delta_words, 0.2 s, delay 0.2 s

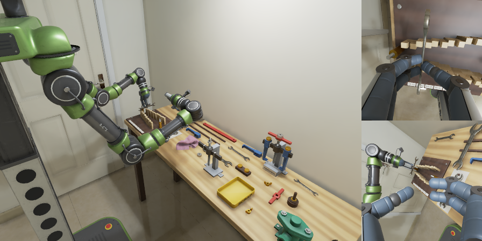R -52 539 1141, -26 45 86, 72 68 -14, 23, tips 0 -21 129, 12 19 131, -12 19 131. L -265 720 1472, -1 99 11, 59 10 -80, 0, tips 0 7 144, 12 -7 146, -12 -7 146. Base. Camera 1679, -1 50 87, 100 2 0

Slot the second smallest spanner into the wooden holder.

R right 0 tipaway 0 open 1t500500500i500500500m500500500 L left 2 down 22 away 3 tipnear 1 tipleft 3t500474484i500525485m500525485 B500500500
